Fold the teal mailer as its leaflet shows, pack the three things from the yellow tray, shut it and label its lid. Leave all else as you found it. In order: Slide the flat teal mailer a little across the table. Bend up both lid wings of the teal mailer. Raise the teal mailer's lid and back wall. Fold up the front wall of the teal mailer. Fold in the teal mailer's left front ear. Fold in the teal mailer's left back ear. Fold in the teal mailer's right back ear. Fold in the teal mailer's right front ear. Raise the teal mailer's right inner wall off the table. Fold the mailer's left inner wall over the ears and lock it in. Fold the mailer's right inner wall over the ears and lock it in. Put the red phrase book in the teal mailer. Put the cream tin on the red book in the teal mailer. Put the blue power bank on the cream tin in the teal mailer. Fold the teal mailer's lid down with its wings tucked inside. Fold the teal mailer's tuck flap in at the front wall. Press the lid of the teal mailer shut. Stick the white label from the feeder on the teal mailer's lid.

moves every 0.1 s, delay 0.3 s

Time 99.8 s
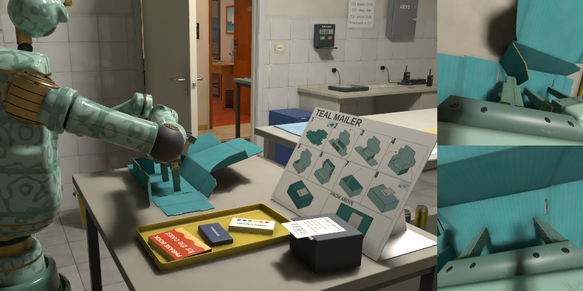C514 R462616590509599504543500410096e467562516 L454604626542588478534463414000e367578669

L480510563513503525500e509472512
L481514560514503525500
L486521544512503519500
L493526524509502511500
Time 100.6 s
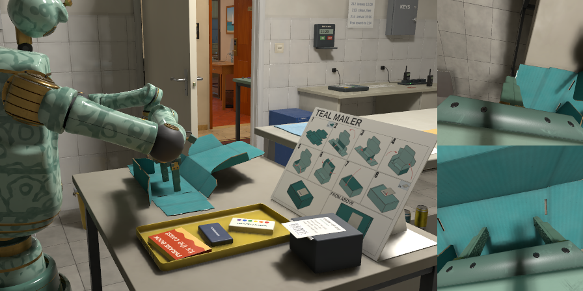C514 R462616590509599504543500410096e467562516 L438611664499600502536502407000e367565677

hold
hold
L501500501
hold
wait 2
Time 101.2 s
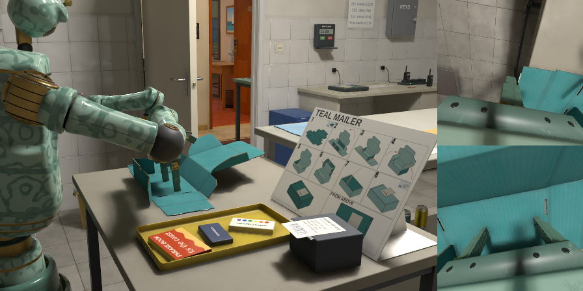C514 R462616590509599504543500410096e467562516 L438611665499600503536503407000e368565676

L498509497500498500500
L495517494500497500500
L497515493
L501508493
L503504493
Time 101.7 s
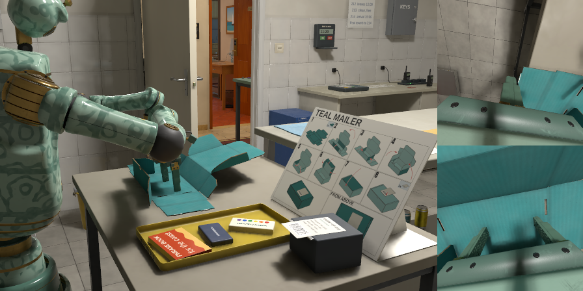C514 R462616590509599504543500410096e467562516 L437614664499600503538503408000e367567676

L503501494
L502498495
L502497495
L502495495
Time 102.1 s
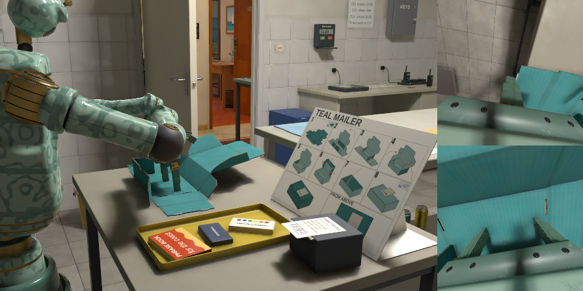C514 R462616590509599504543500410096e467562516 L437617662499600503539504408000e367568675

L502493495
L503489494
L503486493
L504482491
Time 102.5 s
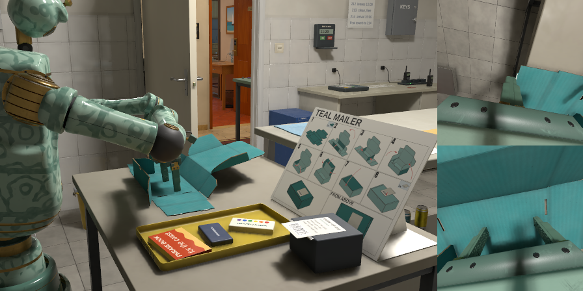C514 R462616590509599504543500410096e467562516 L437615662498600504539505408000e368567676

L504479491
L505475489e508489501
L506474488
L507476487
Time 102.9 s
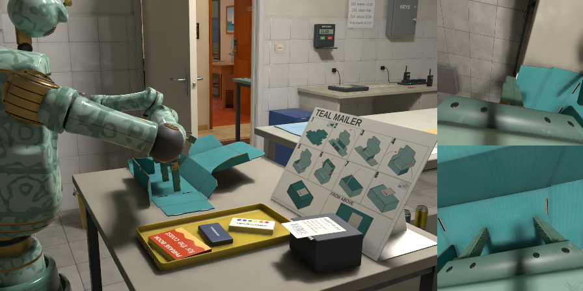C514 R462616591509599504543500410096e467562516 L438609660498600504539504408000e370562677

L507480486
L506484486
L505487488
L504492493
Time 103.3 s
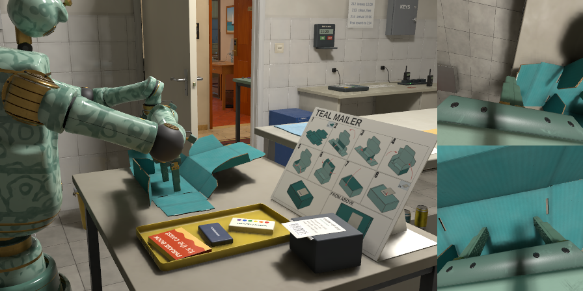C514 R462616591509599504543500410096e467562516 L440598655498600503539504408000e374557677

L502499498
L497511508
L493521516
L492526519
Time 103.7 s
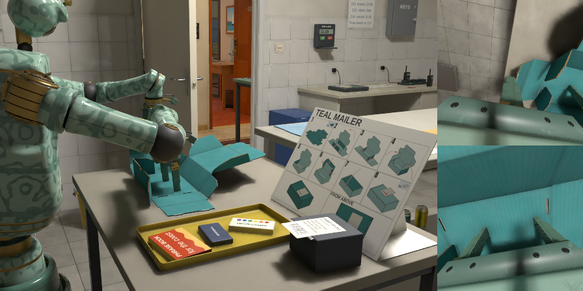C514 R462616591509599504543500410096e467562517 L441594652498600503539504408000e376554677

L493525518e485519500
L493519517
L493510515500500500540
L496491506499500497540
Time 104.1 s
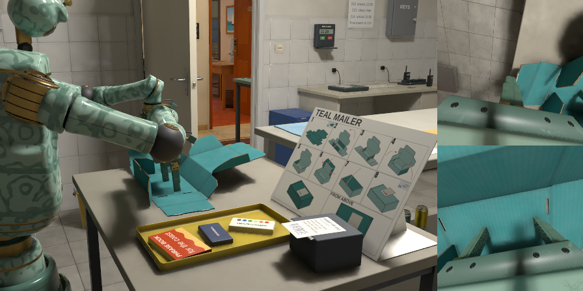C514 R462616591509599504543500410096e467562516 L439602658499600503539503408000e370561677

L501474493497500493540
L506464479496500491540
R500505499500500500464 L510463467496500492540
R502495496501500500500 L516476456498500495526e523493493
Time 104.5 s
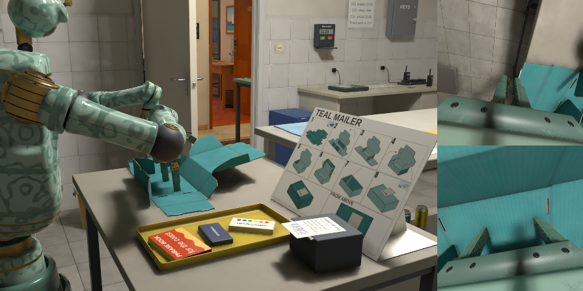C514 R462616591509599504543500410096e467562517 L436603662502600502539501408040e366560679

R504484489502501500460e504495485 L521490449500500498500e536498485
R512478471506502501460 L523497445502500500500e543497479
R519481452510502503460 L522499445503500501500e545495474
R524484444512502503475 L523500444503500501500e544495470
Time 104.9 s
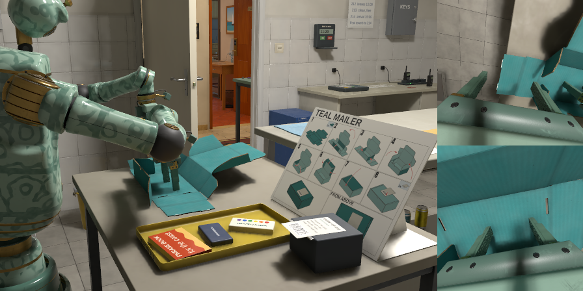C514 R463614589509599505543501410055e468561514 L442591647512599498538493408096e375557677

R527485447512502502500 L522502445502500501500e541496467
R537486464512503500500 L520509450502500500500e535502465
R549486484513503498500 L517517458502500500500e527510466
R555488500513503497500 L511533474
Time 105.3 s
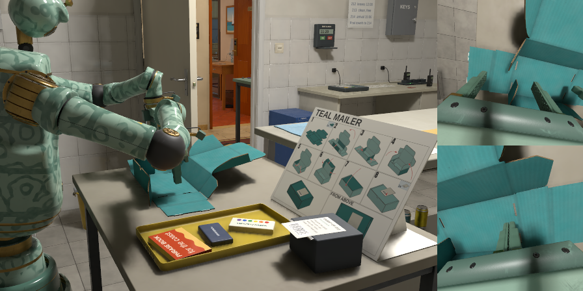C514 R472606570507598519540515409000e467560484 L452590623510599502539498408096e394554664

R554491509512503496500 L504544490
R544499520510502496500 L499546500
R530510527507502497500 L498540501
R514518528504502498500 L499530501
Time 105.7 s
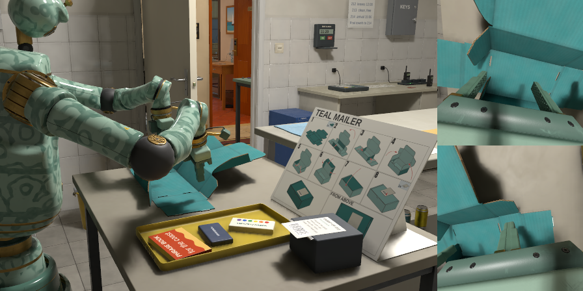C514 R493601564510592537536531412000e465561476 L458600608509599505539501408096e400562653

R502520525 L499520500
R497513516 L499509500
hold
hold
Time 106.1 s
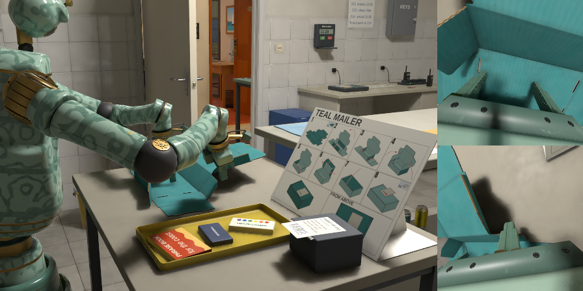C514 R504606574514588545536538414000e465566485 L458615608510599504539500408095e397570651

hold
hold
hold
R501500501
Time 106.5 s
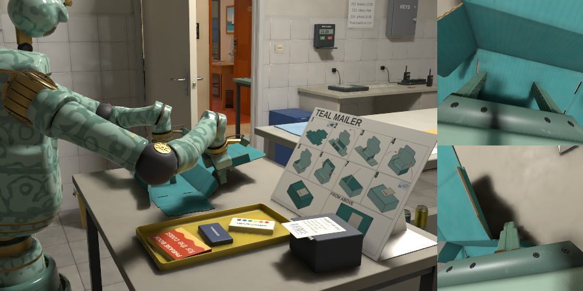C514 R503608577515588545536538414000e465567487 L458615608510599504539499408095e397570651

hold
R501500500
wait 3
R489500494
R477500486
R468500481
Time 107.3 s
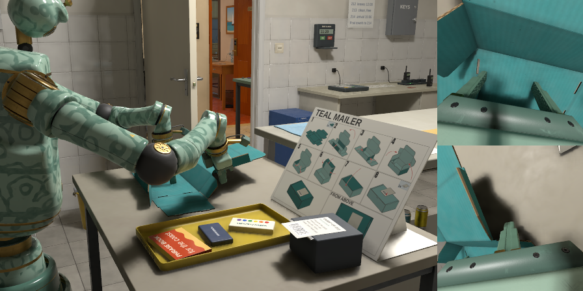C514 R503608577515588545536538414000e465567487 L458615608510599504539499408095e397570651

R461503480
R457504488
R457504500
R464502518
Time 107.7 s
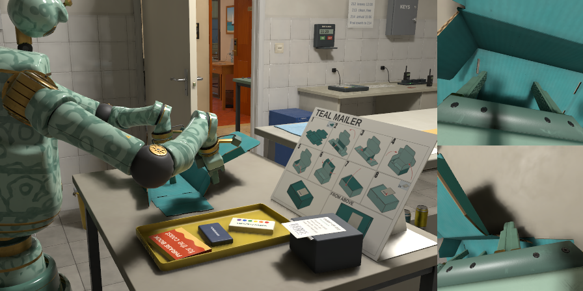C514 R493607571515588545536538415000e462566476 L458615608510599503538499408095e397571651

R473501531
R488500534
R500500529
R504500517
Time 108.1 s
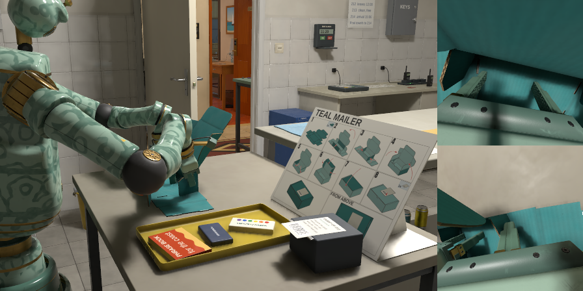C514 R477608574515588545535538414000e462569480 L458615608510599504538499408095e397571652

R502500506
hold
hold
hold
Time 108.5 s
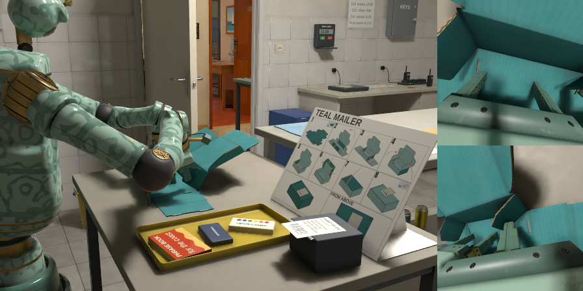C514 R476608583515588545535538414000e464570488 L458615608510599503538499408095e397570651

hold
hold
hold
R500500498
R497496486
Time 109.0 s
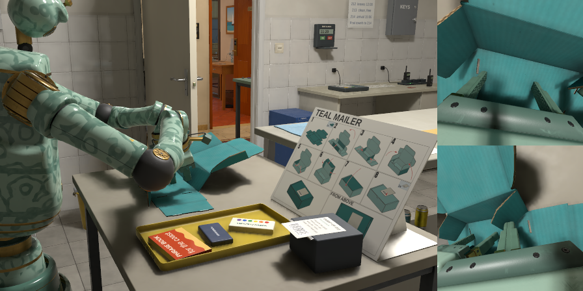C514 R476608583515588545536538415000e464570487 L458615608510599503538499408095e397570651

R494492472500499500500
R498484458499497499500
R503479452498492498500
R503484455497481496500
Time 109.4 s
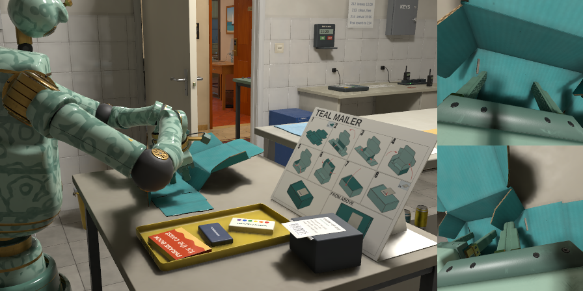C514 R475606577515588545536538415000e463569481 L458615608510599503538499408095e397570651

R498494463496471494500
R494500470496467492500
R492502475496466492500
R488502478496466493500
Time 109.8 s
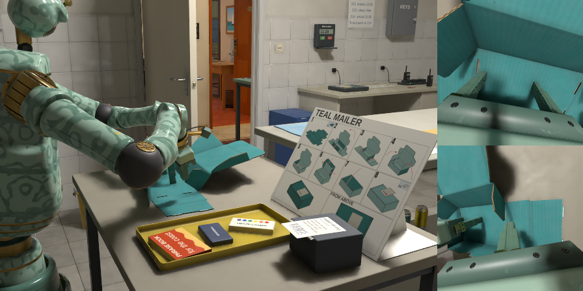C514 R475600559509589545559532426000e459560464 L458615608510599503538499408095e397571652

R484502480497465494500
R478502483498465495500
R471502487499465496500
R466502491500464497500
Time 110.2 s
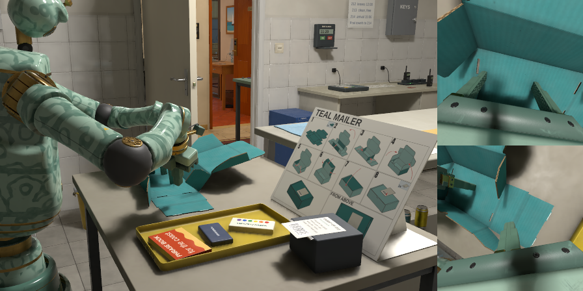C514 R470600549497591542591520464000e455556456 L458615608510599503538499408095e397570652

R464503493501465497500
R463508496501467495500
R466515500502472492500
R478526508503486488500
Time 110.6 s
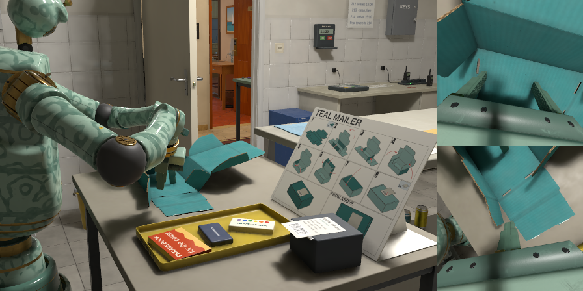C514 R456601544482592536598514514000e454556454 L458615608510599503538499408095e397570651

R490531514505499486540
R499520512505503490540
R506507509503502495540
R517501516501502498531
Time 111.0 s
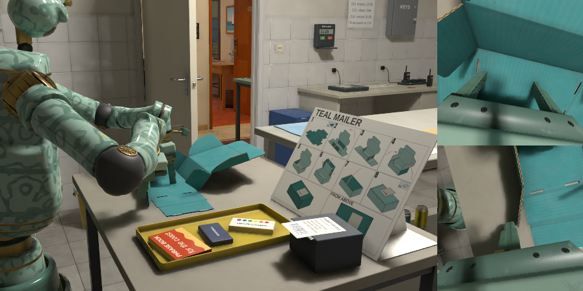C514 R445611547488593535593497538000e452563455 L458615608510599503538499408095e397570651

R524500527500501500500
R515500538498499503500
R501501545497498504500
R489501547496498504500
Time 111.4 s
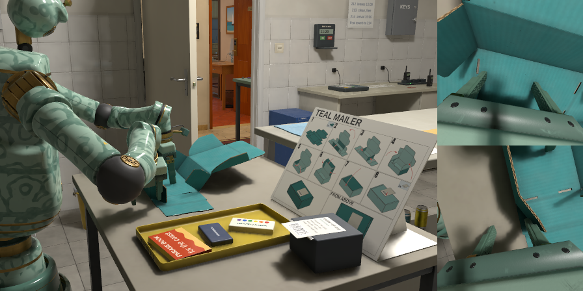C514 R451613554493592538593492536062e454567461 L458615608510599504538499408095e397571651

R485501543496498503460
R489500527498499501460
R496500509500500500460
hold
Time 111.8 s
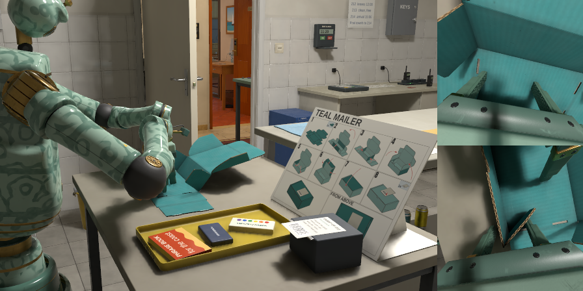C514 R448614573486594532592500539062e461573484 L458615608510599504538499408095e397570651

R500500499500500500500
R500500500500500500468
hold
hold
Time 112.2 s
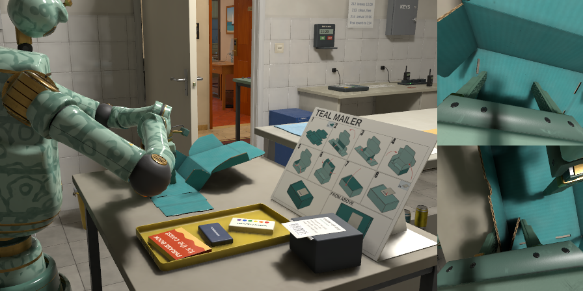C514 R447614575487594532592500539022e462573487 L458615608510599503538499408095e397570651

hold
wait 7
R502500500500500500540
R502500500500500500540
R501500500500500499538
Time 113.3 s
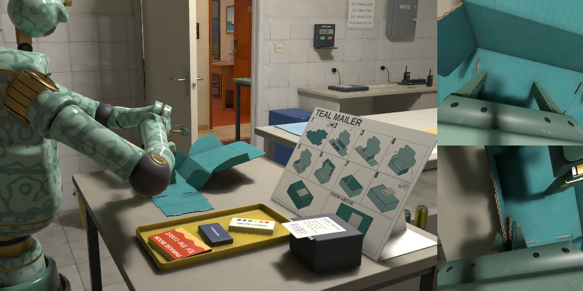C514 R447614575486594532592500539013e462573487 L458615608510599504539499408096e397570651

hold
R500500500500500500500
hold
R502500497e497503497
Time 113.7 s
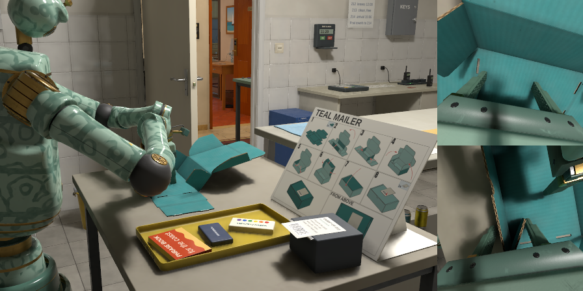C514 R447614575487594532592500539062e462573487 L458615608510599504539499408096e397570651

R509499479501500501500
R517497460503500502500
R523493450502503502500
R525491452499507501460
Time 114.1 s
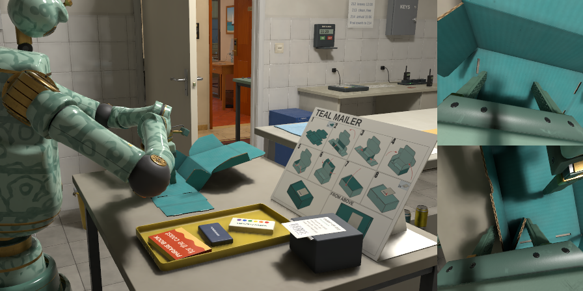C514 R449613572486594532592500539062e461573483 L458615608510599503539499408096e397570651

R526492465496516502460
R527494477493526503460
R527496484491531503471
R525497487491532503500
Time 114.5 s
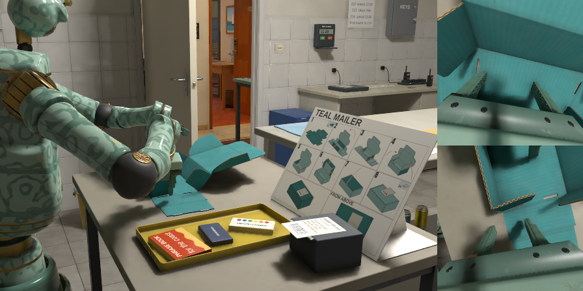C514 R459610553488593534596502527029e457564463 L458615608510599504539499408096e397570651

R524497488492532503500
R523497488492532503500
R523497488491532504500
R523497489491531504500
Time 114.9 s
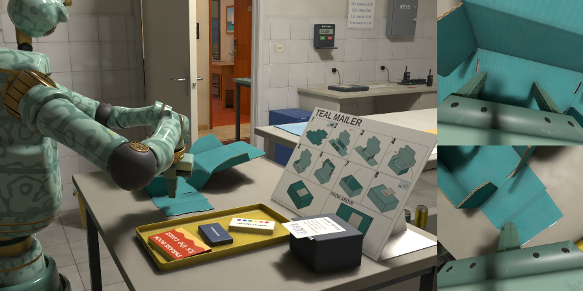C514 R470608547498597525598508480000e458559462 L458615608510599504539499408096e397570651

R524497489492531503500
R524497488492532503500
R524499488491532503500
R524501488491530503500
